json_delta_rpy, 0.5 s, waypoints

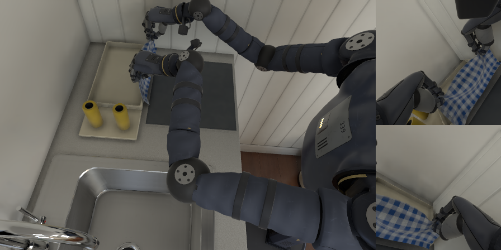R 719 -275 132, 38 4 -92, 92 9 39, 0, tips 14 34 124, 21 48 125, 4 49 125, -13 47 121, -28 49 109. L 664 -93 131, 38 -3 -92, -92 9 -39, 0, tips 15 -37 124, 21 -51 126, 4 -51 125, -12 -47 121, -28 -49 110. Base. Camera 368 405 742, 12 -52 -85, -94 -34 7

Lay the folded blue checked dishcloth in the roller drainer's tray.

{"right": {"position": {"x": 83.1, "y": 19.8, "z": -62.4}, "rotation": {"roll": 0.4, "pitch": -7.3, "yaw": -0.2}, "thumb": {"thumb_x": 2.3, "thumb_y": 12.3, "thumb_z": -3.9}, "index": {"index_x": -0.5, "index_y": -6.3, "index_z": -2.8}, "middle": {"middle_x": 0.3, "middle_y": -1.8, "middle_z": -1.2}, "ring": {"ring_x": 0.0, "ring_y": 0.8, "ring_z": 0.0}, "little": {"little_x": 0.1, "little_y": -0.1, "little_z": 0.0}}, "left": {"position": {"x": 82.7, "y": 21.8, "z": -62.8}, "rotation": {"roll": -1.0, "pitch": -7.0, "yaw": 0.3}, "thumb": {"thumb_x": 1.1, "thumb_y": -13.0, "thumb_z": -4.4}, "index": {"index_x": -1.1, "index_y": 7.7, "index_z": -3.0}, "middle": {"middle_x": 0.2, "middle_y": 2.4, "middle_z": -1.0}, "ring": {"ring_x": 0.0, "ring_y": 0.1, "ring_z": 0.0}, "little": {"little_x": 0.1, "little_y": -0.9, "little_z": 0.0}}, "base": {"forward": 0.1, "left": 0.0, "turn_left": 0.0}}
